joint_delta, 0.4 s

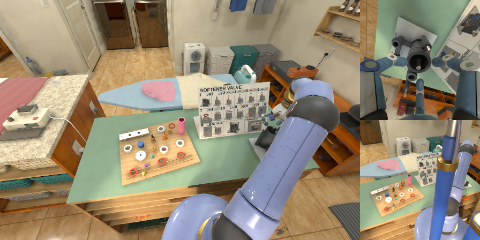R joints 50 46 10 67 -8 67 -34, 478 -403 151, 1 0 -100, 99 -10 1, 56, tips 0 -36 135, 30 17 134, -32 19 135. Torso joints 574. Base. Camera 20 140 750, 69 -9 -72, -13 -99 0

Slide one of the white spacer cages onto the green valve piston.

R450403509640506457567494t500504499i498499499m502499499 B500500500
